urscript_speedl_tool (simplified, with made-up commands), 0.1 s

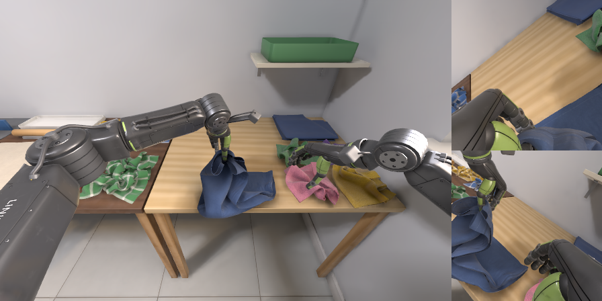R 218 368 363, -30 95 6, -33 -16 93, 70, tips 15 4 124, 21 89 125, 4 89 125, -13 89 122, -28 91 108. L -2 390 474, 5 99 -11, -1 -11 -99, 2, tips 14 -30 123, 21 -47 124, 7 -48 126, -12 -47 122, -28 -89 109. Base. Head 0 38. Camera 1317, 0 62 79, 100 0 0

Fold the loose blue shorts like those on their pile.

right: speedl(in_tool([0.023, 0.040, -0.010, 0.03, 0.29, 0.22]), a=5)
right: rq_move(69)
right: set_thumb([0.000, 0.000, 0.000])
right: set_index([0.000, 0.000, 0.000])
right: set_middle([0.000, 0.000, 0.000])
right: set_ring([0.000, 0.000, 0.000])
right: set_little([0.000, 0.000, 0.000])
left: speedl(in_tool([-0.007, 0.048, -0.074, 0.12, 0.11, 0.01]), a=5)
left: rq_move(255)
left: set_thumb([0.000, 0.000, 0.000])
left: set_index([0.000, 0.000, 0.000])
left: set_middle([0.000, 0.000, 0.000])
left: set_ring([0.000, 0.000, 0.000])
left: set_little([0.000, 0.000, 0.000])
set_base([0.000, 0.000, 0.00])
set_head([0.00, 0.00])
